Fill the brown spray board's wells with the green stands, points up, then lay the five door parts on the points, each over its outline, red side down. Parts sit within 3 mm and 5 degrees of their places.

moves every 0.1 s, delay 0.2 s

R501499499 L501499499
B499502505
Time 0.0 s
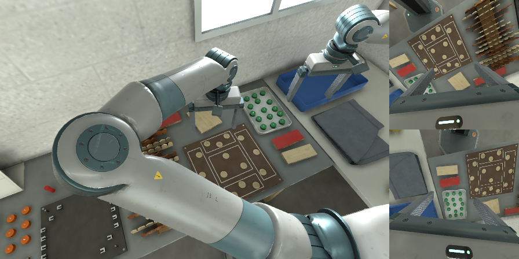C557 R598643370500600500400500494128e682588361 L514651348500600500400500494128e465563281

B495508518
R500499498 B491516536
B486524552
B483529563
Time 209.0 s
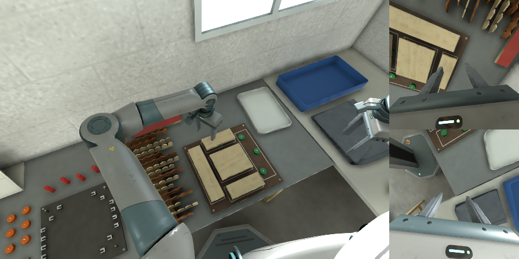C557 R635669337500600500523500597074e710616300 L507698370503600503419501558070e434618322

L477499509501474499500
L477499510501473499500
L477499509501473499500
L477499509500473498500
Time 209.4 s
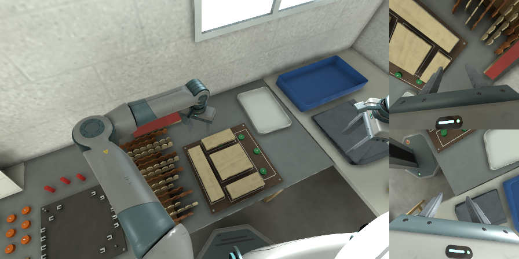C557 R635669337500600500523500597074e710615300 L501697373503600504406502533070e431618320

L477499509500474498500e493499494
L477499510500474499500
L476499510501474499500
L477499509501474499500
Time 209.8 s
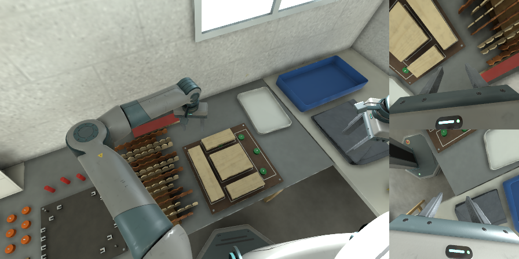C557 R635669337500600500523500597074e710615300 L494697376504600505400504505070e428619317

L477499509501473499500
L477499509500473499500
L477499509500473499500
L477499510500474499500
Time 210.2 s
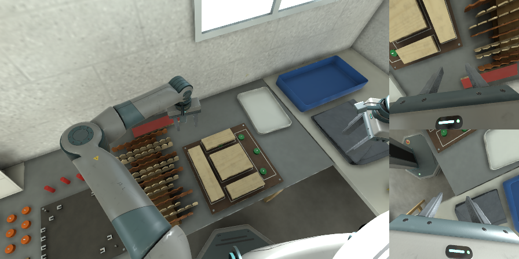C557 R635669337500600500523500597074e710616300 L486697380503600507404505473070e425618314

L477499510501474499500
L477499509501474499500e497500498
L477500509501474499500e497500498
L477500509500473499500e498498498
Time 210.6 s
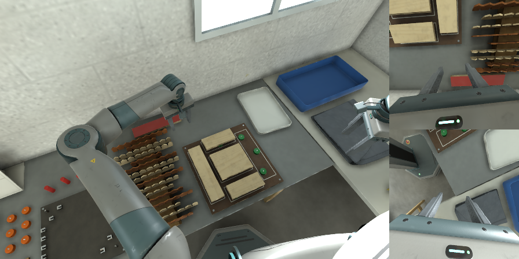C557 R635669337500600500523500597074e710616300 L480697383502600507413506450070e423619313

L476500509500473499500
L477499509500473499500
L477498510501474499500
L477499509501474499500
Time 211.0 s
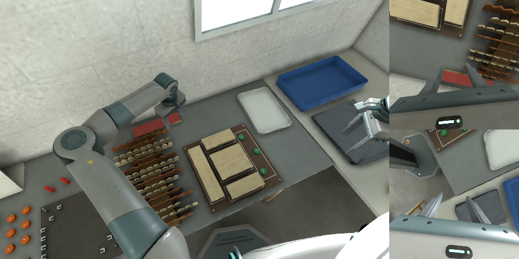C557 R635669337500600500523500597074e710615300 L473698386501600508431507428070e422618312

L477499509501474499500
L477499509500474499500
L477499509500473499500
L477499509500473499500
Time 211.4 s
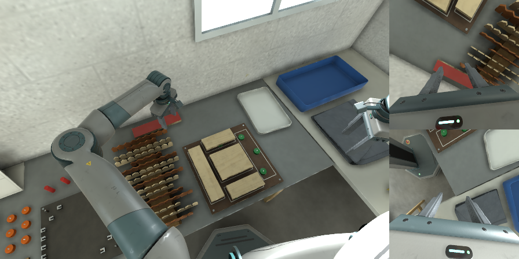C557 R635669337500600500523500597074e710615300 L466697389500600509454508412070e421619311

L477500509501473499500e501499501
L477501509501474499500
L477502509501474499500
L478504509500474499500
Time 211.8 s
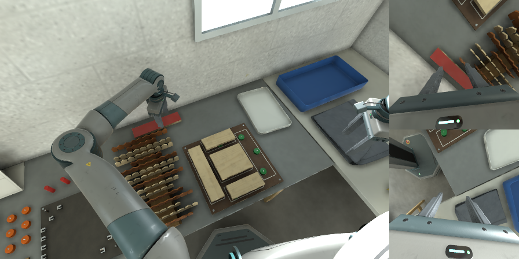C557 R635669337500600500523500597074e710615300 L459697392499600508481508402070e421619311

L479507508500474499500
L481510507500474499500
L484513506501475500500
L489515504501477500500
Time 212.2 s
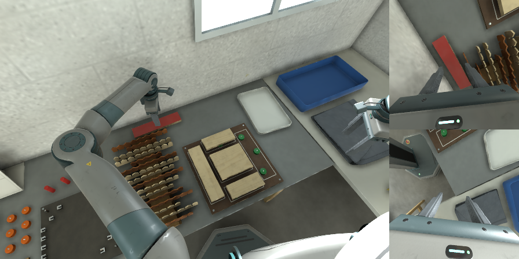C557 R635669337500600500523500597074e710615300 L452699395498600508509508401070e421620311

L493517502501481500500
L496519500500487500500
L498520499e505509504
L500521499500497500500e504509504
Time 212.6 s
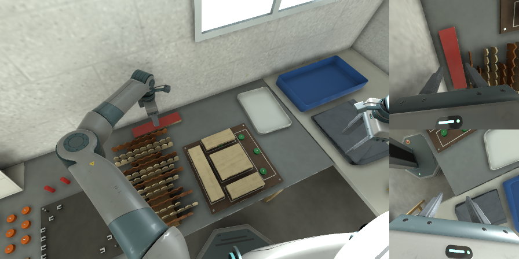C557 R635669337500600500523500597074e710615300 L448703397497600508534508406070e422623312

L500517499
L500511499
hold
hold
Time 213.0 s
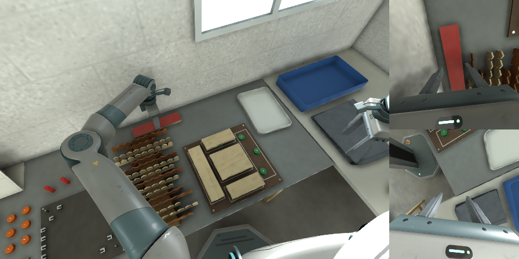C557 R635669337500600500523500597074e710615300 L447710397496600507540508409070e422625313

hold
hold
L501503500
L502508500
L502514500
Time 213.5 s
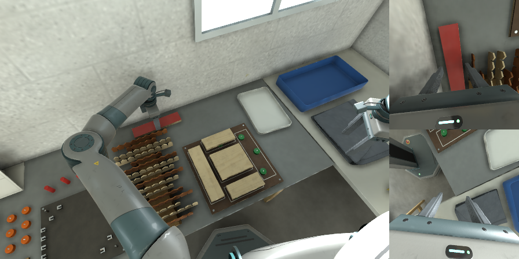C557 R635669337500600500523500597074e710615300 L447711397496600507540508409070e423626313

L502518500
L501517499
L500513499
L500507499
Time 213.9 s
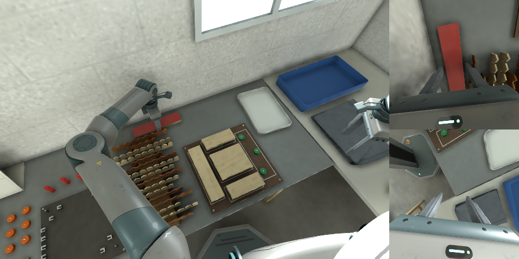C557 R635669337500600500523500597074e710615300 L448716397496600507540508409070e423628313

hold
hold
L500499499500500500474
hold
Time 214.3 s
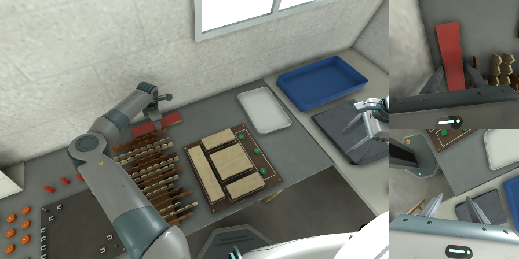C557 R635669337500600500523500597074e710615300 L448718397496600507540508409070e424630314

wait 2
L500498499
L500493499
L500486499
L500474499
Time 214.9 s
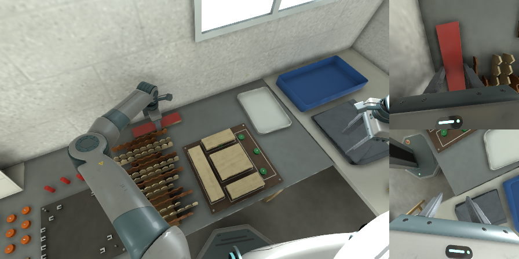C557 R635669337500600500523500597074e710615300 L448718397496600507540508409058e424630314

L500465498e498482499
L501461498501500499500e498481499
R499499499 L502462498500500498500e498482497
R496498501500500502500 L508464496500499493500e496487496
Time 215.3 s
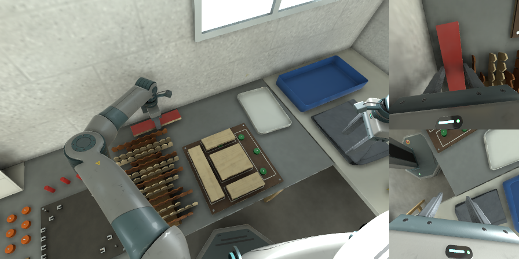C557 R635669337500600500523500597074e710615300 L448711397496600508540508409058e423627313

R491495504499500505500 L515464495500499488500e494490494
R481491509498501511500 L523459492500498483500
R472488513497501516500 L529454489500498479500
R463485517496502521500 L532448488500497476500
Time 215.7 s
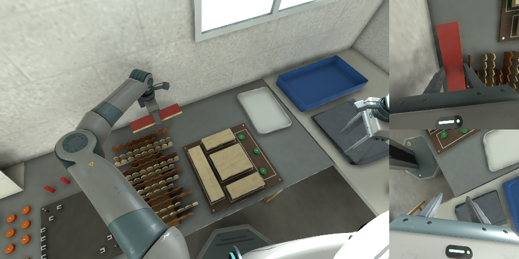C557 R634668338497600499523502597074e710615301 L451700397504600508541506409058e421622311

R458482521496502524500 L534446488500497474500
R455480523496502526500 L536446488500497474500
R454479523495502526500 L538448487500497474500e489500488
R454479523495503527500 L541450485499497474500e490499488
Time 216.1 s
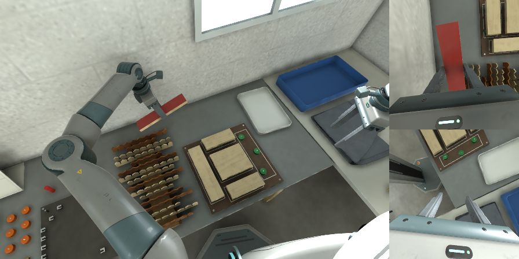C557 R623664343476597495523511597074e709616302 L460685393528596509544495410058e417620306

R455478523495503527500 L544453484499497474500
R456478524495503527500 L548457482500497474500
R456477524495503527500 L551460482500497474500
R456477524495503527500 L553465480500497474500
